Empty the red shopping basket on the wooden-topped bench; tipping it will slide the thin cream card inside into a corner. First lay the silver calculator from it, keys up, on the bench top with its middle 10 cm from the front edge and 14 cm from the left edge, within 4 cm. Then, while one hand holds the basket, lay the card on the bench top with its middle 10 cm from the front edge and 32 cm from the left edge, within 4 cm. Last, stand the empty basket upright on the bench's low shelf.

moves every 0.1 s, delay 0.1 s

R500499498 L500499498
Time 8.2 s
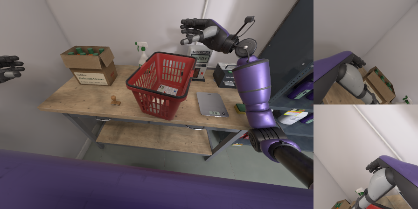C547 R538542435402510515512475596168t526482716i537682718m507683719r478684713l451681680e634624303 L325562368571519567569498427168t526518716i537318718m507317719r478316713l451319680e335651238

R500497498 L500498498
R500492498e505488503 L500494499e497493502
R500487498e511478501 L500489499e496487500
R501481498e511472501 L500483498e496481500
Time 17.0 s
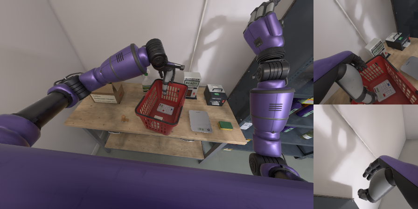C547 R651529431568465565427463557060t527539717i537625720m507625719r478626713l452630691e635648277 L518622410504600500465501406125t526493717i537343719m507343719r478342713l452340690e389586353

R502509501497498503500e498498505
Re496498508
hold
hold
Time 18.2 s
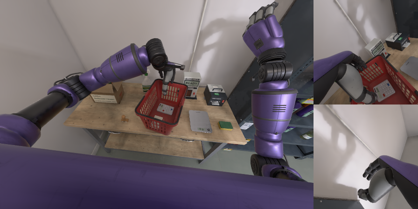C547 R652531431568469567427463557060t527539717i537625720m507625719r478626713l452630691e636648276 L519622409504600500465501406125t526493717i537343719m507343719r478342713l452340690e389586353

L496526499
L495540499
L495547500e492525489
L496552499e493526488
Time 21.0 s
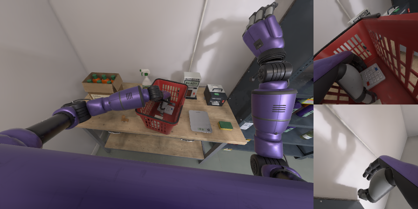C547 R652532431568469567427463557060t527539717i537625720m507625719r478626713l452630691e636648276 L516686410504600500464502407125t526494717i537343719m507343719r478342713l452340690e383617338

hold
hold
hold
Lt500494499i500510500m500508500r500508500l500509501
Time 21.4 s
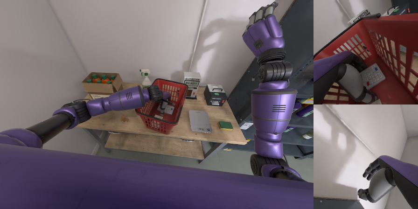C547 R652532431568469567427463557060t527539717i537625720m507625719r478626713l452630691e636648276 L516686410504600500464502407124t526493718i537343719m507343719r478342713l452340690e383616338

L500500498t500490499i500513500m500512500r500512500l500512501
Lt500490500i500513500m500512500r500512500l500512500
Lt500488500i500497500m500512500r500512500l500511500
Lt500488500m500512500r500512500l500512500
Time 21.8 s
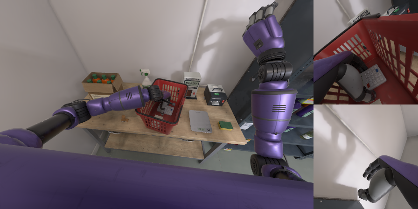C547 R652531431568469567427463557060t527539717i537625720m507625719r478626713l452630691e636648276 L516686410504600500464501407103t526485718i537356719m507355719r478355713l452354691e383617338

Lt500489500m500512500r500512500l500506500
Lt500492500i500510500m500501499r500501500l500497500
Lt499480499i500517500m500502499r500501500
Lt499470497i499519499m500504498
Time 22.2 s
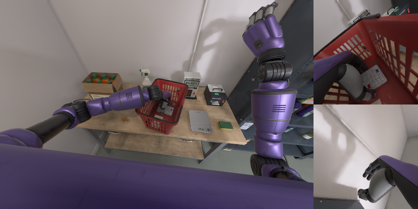C547 R652531431568469567427463557060t527539717i537625720m507625719r478626713l452630691e636648276 L516686410504600500464501407096t528481718i537358719m507359719r478360713l452359691e383616338

Lt499473497m500507498r501504499
Lt500470496i499515499m501511498l500504500
hold
Lt499471497
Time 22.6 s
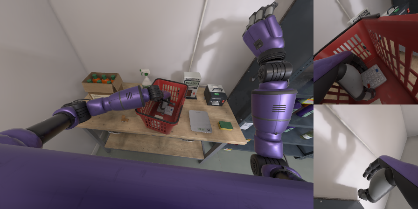C547 R652532431568469567427463557060t527539717i537625720m507625719r478626713l452630691e636648276 L516686410504600500464501407094t528479718i536359719m507359719r478359713l452361691e383616338

Li500515499
hold
hold
R499499498 L499493499
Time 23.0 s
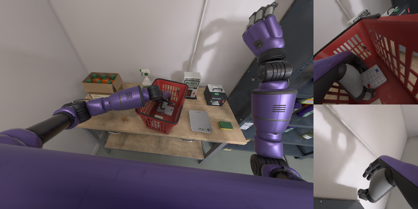C547 R652532431568469567427463557060t527539717i537625720m507625719r478626713l452630691e636648276 L516686410504600500464501407094t527479718i537359719m507359719r478359713l452362691e383616338

L499484499
L500474499
L501467498
L501461498e508482512
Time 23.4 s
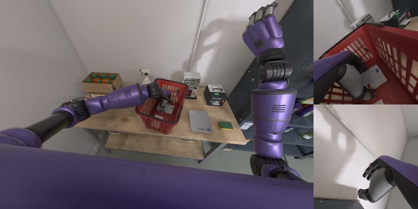C547 R652531431568469567427463557060t527539717i537625720m507625719r478626713l452630691e636648276 L516676410505600501465502406094t527479718i537359719m507359719r478359713l452362691e383614339

L500457499e508478514
L500453500e509478514
L500451499e510478514
L501449499e510476514
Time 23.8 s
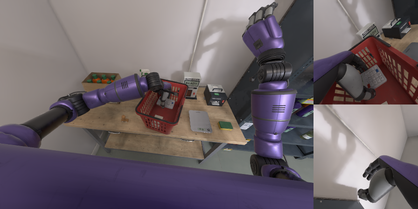C547 R652532431568469567427463557060t527539717i537625720m507625719r478626713l452630691e636648276 L516657410505600501465503406094t527479718i537359719m507359719r478359713l452362691e383605344

L501449499e511475514
L500450499
L500452498
L501456498t498470496
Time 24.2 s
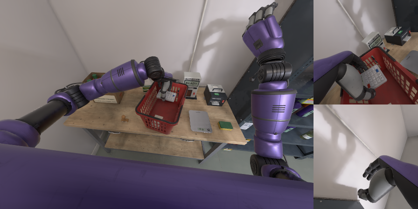C547 R652532431568469567427463557060t527539717i537625720m507625719r478626713l452630691e636648276 L516636410505600501465502406094t527479718i537359719m507359719r478359713l452362691e384595349

L501461499
L500468499
L500475499e507486506
L500486499
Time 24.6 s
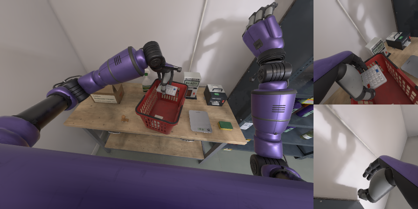C547 R652532431568469567427463557060t527539717i537625720m507625719r478626713l452630691e636648276 L516622410504600501464502407094t526479718i537359719m507359719r478359713l452362691e386588352

L500494499
hold
hold
Rt500495500i500504500m500505500r500504500l500504500 L488494498501498498500
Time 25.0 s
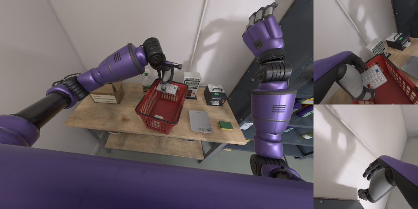C547 R652532431568469567427463557060t527539717i537625720m507625719r478626713l452630691e636648276 L516621410504600500464502407094t526479718i537359719m507359719r478359713l452362691e387587352

Rt500494500i500506500m500506500r500506500l500506500 L474490498502497497500
L459488496503496495500
L451489493502495494500e454507484
L447492491501495495500e451505481
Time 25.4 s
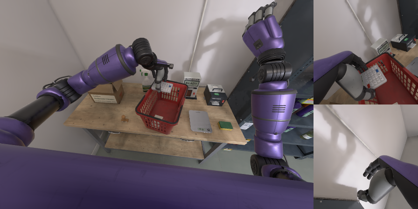C547 R652532431568469567427463557071t526533717i537631720m507631719r478632713l452635691e636648276 L501617409511599506471509405094t526479718i537359719m507359719r478359713l452362691e370590347

R500500499 L447495489501495497500e452506478
R497508503498498503500 L447498487500496498500e455505476
R493516508496495506500 L447500486499496498500e455503474
R488524512494493509500 L447500486499496498500e456500472
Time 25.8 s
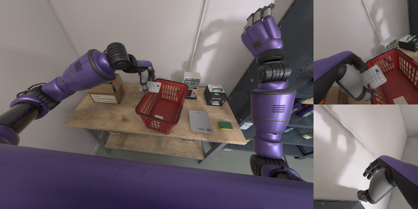C547 R650536433566474570426461555072t526533717i537631720m507631719r478632713l452635691e636648276 L478616404518598511478514403094t526479718i537359719m507359719r478359713l452362691e346592334

R485530514492492511500 L446500486499496498500e457498469
R482532514490492511500 L447499486499496499500e456495467
R480532512489491511500 L446499486499496498500
R478531510489491512500 L446499487499496498500
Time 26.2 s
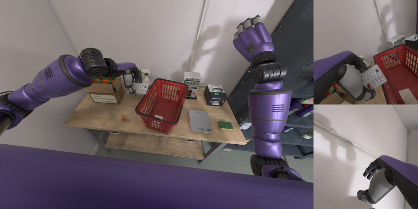C547 R642552441560495580427457552072t526533717i537631720m507631719r478632713l452635691e637648276 L455616398522597513485517403094t526479718i537359719m507359719r478359713l452362691e323590315

R476532509489491512500 L447500486499496498500
R475530507489491511500 L448500486500496498500
R475529504489491510500e503493508 L450501487500496498500
R474527502490491510500e502494508 L453506488501495498500
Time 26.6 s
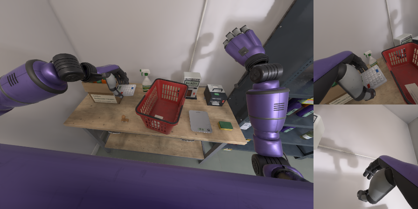C547 R630568445548518586427453550072t526533717i537631720m507631719r478632713l452635691e638647277 L433616393526595516491519402094t526479718i537359719m507359719r478359713l452362691e303580291

R474526501490491509500e503494508 L455512489502495498500
R472527499489491509500e503493509 L457521489503494498500
R469527497488490510500e502493509 L459530491504493498500
R467528494488490510500 L462538490505493498500t500470496r500504500
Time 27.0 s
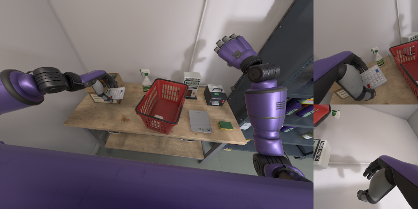C547 R618580445534535587427451548072t526533717i537631720m507631719r478632713l452635691e639646277 L417623390528593522498524403094t526479718i537359719m507359719r478359713l452362691e292569272

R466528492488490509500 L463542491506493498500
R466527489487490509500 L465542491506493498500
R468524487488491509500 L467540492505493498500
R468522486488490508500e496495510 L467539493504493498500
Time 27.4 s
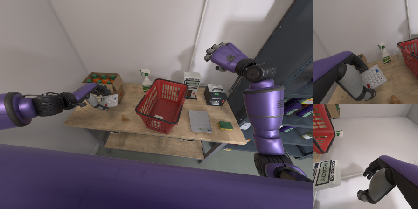C547 R602594441516554582427450547072t526533717i537631720m507631719r478632713l452635691e640645278 L402641387531589535508534406094t526479718i537359720m507359719r478359713l452362691e287554257

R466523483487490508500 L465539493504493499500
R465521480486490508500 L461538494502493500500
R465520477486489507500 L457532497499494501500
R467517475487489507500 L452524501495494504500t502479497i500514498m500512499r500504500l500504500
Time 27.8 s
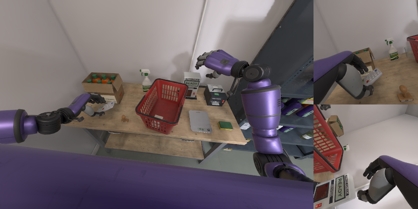C547 R583607432495572569425451545072t526533717i537631720m507631719r478632713l452635691e640644279 L385659385530585544518540410055t526452714i536373718m508369718r478363713l452362691e287549253

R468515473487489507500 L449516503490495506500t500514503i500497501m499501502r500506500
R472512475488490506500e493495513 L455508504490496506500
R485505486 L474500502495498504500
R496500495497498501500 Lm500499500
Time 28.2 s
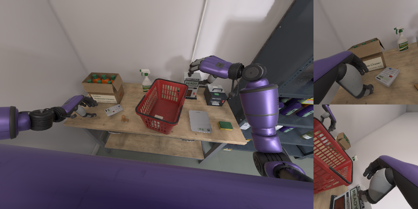C547 R571613421481580557423452542072t527533717i537631720m507631719r478632713l452635691e639644280 L367665386524591534520529406068t526465717i536370719m507370719r478368713l452366691e287541251

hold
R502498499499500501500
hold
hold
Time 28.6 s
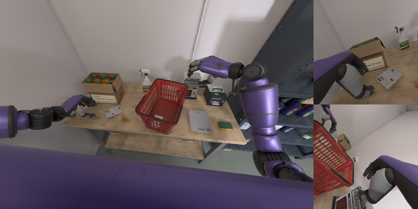C547 R571613421480581556423452542072t527533717i537631720m507631719r478632713l452635691e639644281 L367664386522591535520530407070t526466717i536370719m507370719r478368713l452366691e286542251

hold
hold
R495501491498498501500 Lt500509500i500491500m500491500r500492500l500491500
R489503483495495502500 Lt500517500i500483500m500483500r500484500l501488500
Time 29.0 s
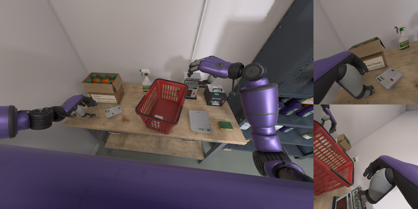C547 R570613420479581554423452542072t526533717i537631720m507631719r478632713l452635691e639644281 L367664386522591535520530407074t526468717i536368719m507368719r478367713l452363691e286542251

R484505476492492502500 Lt500524500i500477500m500478500r500479500l501483500
R481506471490491503500 L500500499500499500500i500483500m500483500r500483500l501488500
R479507469489490504500 L506502503497495502500
R477508468488490504500e492497512 L512506507494491505500l500498500
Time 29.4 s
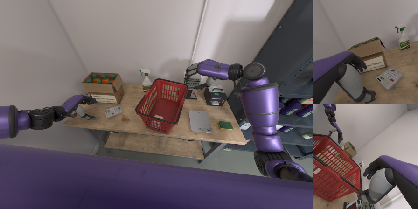C547 R563616409471586542420454539072t526533717i537631720m507631719r478632713l452635691e640643281 L367664387521591535522530407119t526490717i537345720m507346719r478345713l453345691e286542251

R478508470488490504500e490497513 L516510509492489507500l499495499
R479508472488490504500e490496513 L518511509491489507500e513579535
R482506476490491503500 L519510510491490507500l499497499e521576543
R486504480492493502500 L521510512491490508500e528573552
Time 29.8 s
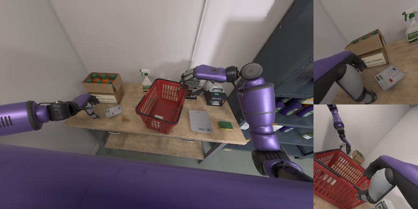C547 R552621394461589521417456533072t527533717i537631720m507631719r478632713l452635691e638643282 L374669391506597523538519409122t526492717i537344720m507344719r478343713l452342691e290571264

R492502488 L523513513491492506500e533565554
R497500496498499501500 L525514515491494503500
L525515514492497501500e533549540
L524515514494500499500e529540530
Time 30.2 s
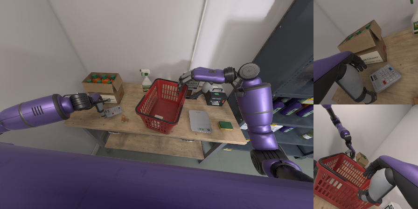C547 R550621391459590516416456532072t526533717i537631720m507631719r478632713l452635691e637643282 L383676397499600509547508412122t526492717i537344720m507344719r478343713l452341690e302592281

L520517512496501498500
R500499498 L516517509498501498500
L511514506
L507509503
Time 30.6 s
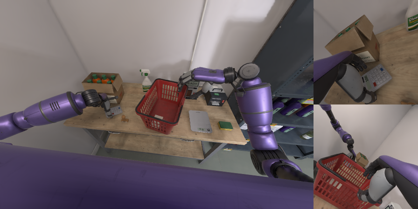C547 R550622391459590516416456532072t526533717i537631720m507631719r478632713l452635691e637644282 L391684401502600502546501411122t526492717i537344720m507344719r478343713l452341690e309601288

L504507501502500499500
L504507500
L503505500
L501501499
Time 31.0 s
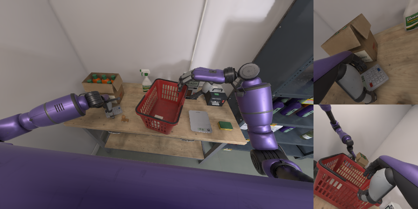C547 R550621391459590516416456532072t526533717i537631720m507631719r478632713l452635691e637643283 L393687402503600503546502411122t526492717i537344720m507344719r478343713l452341690e310603288

hold
hold
L499499499500500500500
hold
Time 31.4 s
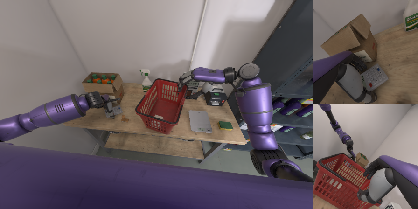C547 R550621391459590516416456532072t526533717i537631720m507631719r478632713l452635691e637644283 L393687402502600504546502411122t526492717i537344720m507344719r478343713l452341690e310604288

hold
R500500500
hold
hold
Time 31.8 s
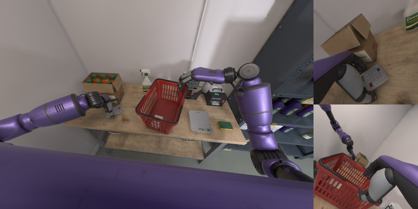C547 R550622391459590516416456532072t526533717i537631720m507631719r478632713l452635691e637643283 L392687402502600504546502411122t526492717i537344720m507344719r478343713l452341690e310603288

hold
hold
L500500499t500492500i500506500m500507500r500507500l500507501
L500501499t500486500i500512500m500512500r500512500l500512501
Lt500487500i500512500m500512500r500512500l500510500
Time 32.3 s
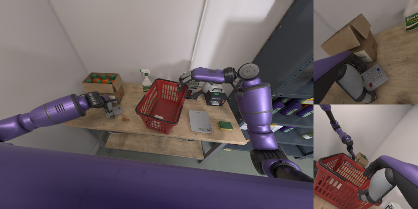C547 R550622391459590516416456532072t526533717i537631720m507631719r478632713l452635691e637643283 L393687402503600504546502411108t526485717i536351720m507351719r478350713l453350693e310604288

Lt500489500i500512500m500512500r500512500l499505498
Lt500502500i500512500m500512500r500512500l499507499
Lt500497500i500501500m500500499r500504500l500503500
Lt501483499i500503499m500499499
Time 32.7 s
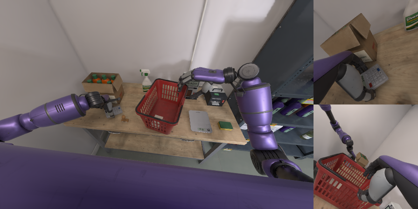C547 R550622391459590516416456532072t526533717i537631720m507631719r478632713l452635691e637644283 L393687402503600503546502411097t526484717i536361720m507362720r478363713l452359691e310604288

Lt502469498i500507499m500500499r500497500
Lt501470497i500512499m501506499r500503500
Lt501470497i500517499m501510499r500504499l500502500
Ll500503500
Lt500471496
hold
